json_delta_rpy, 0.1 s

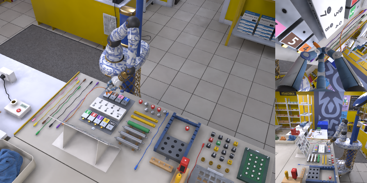R 380 133 925, 37 -55 -75, 35 -67 66, 0, tips 0 -4 148, 6 4 149, -6 4 149. Base. Camera 1536 928 2382, -62 -29 -72, -46 88 4

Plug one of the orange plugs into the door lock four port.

{"arm": {"position": {"x": -0.1, "y": 0.3, "z": -0.3}, "grip": 0.07}}
